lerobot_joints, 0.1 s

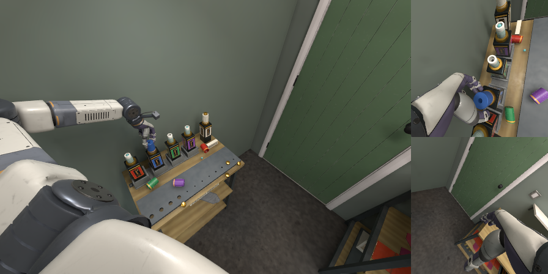R joints -2 142 -33 122 -32 7 163, 427 -456 392, 0 0 -100, 100 0 0, 96, tips 15 -12 123, 21 106 124, 4 106 125, -13 107 122, -28 104 102. L joints 23 95 -45 99 82 -55 37, 400 554 231, -34 -17 -93, -82 -42 38, 48, tips 15 -15 124, 24 -78 126, 6 -78 125, -10 -40 66, -21 -39 59. Torso joints 850. Base. Head 32 44. Camera 119 43 765, 61 38 -69, 53 -85 0
{"right_j1.pos": -1.5, "right_j2.pos": 141.6, "right_j3.pos": -33.4, "right_j4.pos": 122.2, "right_j5.pos": -32.4, "right_j6.pos": 6.8, "right_j7.pos": 163.2, "right_grip.pos": 100, "right_thumb_x.pos": 14.9, "right_thumb_y.pos": -12.0, "right_thumb_z.pos": 123.1, "right_index_x.pos": 21.1, "right_index_y.pos": 105.6, "right_index_z.pos": 124.2, "right_middle_x.pos": 3.9, "right_middle_y.pos": 106.3, "right_middle_z.pos": 125.3, "right_ring_x.pos": -12.5, "right_ring_y.pos": 106.7, "right_ring_z.pos": 121.6, "right_little_x.pos": -28.1, "right_little_y.pos": 104.4, "right_little_z.pos": 102.2, "left_j1.pos": 22.9, "left_j2.pos": 95.4, "left_j3.pos": -45.1, "left_j4.pos": 98.9, "left_j5.pos": 82.0, "left_j6.pos": -55.3, "left_j7.pos": 37.2, "left_grip.pos": 50, "left_thumb_x.pos": 15.1, "left_thumb_y.pos": -15.1, "left_thumb_z.pos": 124.4, "left_index_x.pos": 23.7, "left_index_y.pos": -77.9, "left_index_z.pos": 125.8, "left_middle_x.pos": 6.1, "left_middle_y.pos": -77.8, "left_middle_z.pos": 125.3, "left_ring_x.pos": -9.7, "left_ring_y.pos": -40.0, "left_ring_z.pos": 65.7, "left_little_x.pos": -21.3, "left_little_y.pos": -39.2, "left_little_z.pos": 59.2, "t1.pos": 850.0, "forward.pos": 0.0, "left.pos": 0.0, "turn_left.pos": 0.0, "pan.pos": 32.0, "tilt.pos": 44.0}

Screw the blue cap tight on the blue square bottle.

{"right_j1.pos": -1.6, "right_j2.pos": 141.6, "right_j3.pos": -33.3, "right_j4.pos": 122.2, "right_j5.pos": -32.4, "right_j6.pos": 6.8, "right_j7.pos": 163.2, "right_grip.pos": 100, "right_thumb_x.pos": 14.9, "right_thumb_y.pos": -12.0, "right_thumb_z.pos": 123.1, "right_index_x.pos": 21.1, "right_index_y.pos": 105.6, "right_index_z.pos": 124.3, "right_middle_x.pos": 3.9, "right_middle_y.pos": 106.3, "right_middle_z.pos": 125.3, "right_ring_x.pos": -12.6, "right_ring_y.pos": 106.7, "right_ring_z.pos": 121.6, "right_little_x.pos": -28.1, "right_little_y.pos": 104.3, "right_little_z.pos": 102.2, "left_j1.pos": 22.6, "left_j2.pos": 94.9, "left_j3.pos": -44.2, "left_j4.pos": 101.0, "left_j5.pos": 75.3, "left_j6.pos": -62.6, "left_j7.pos": 71.2, "left_grip.pos": 50, "left_thumb_x.pos": 14.9, "left_thumb_y.pos": -15.3, "left_thumb_z.pos": 124.4, "left_index_x.pos": 23.7, "left_index_y.pos": -77.8, "left_index_z.pos": 125.8, "left_middle_x.pos": 6.0, "left_middle_y.pos": -77.6, "left_middle_z.pos": 125.2, "left_ring_x.pos": -9.7, "left_ring_y.pos": -39.9, "left_ring_z.pos": 65.7, "left_little_x.pos": -21.1, "left_little_y.pos": -39.1, "left_little_z.pos": 58.8, "t1.pos": 850.0, "forward.pos": 0.0, "left.pos": 0.1, "turn_left.pos": 0.0, "pan.pos": 32.0, "tilt.pos": 44.0}
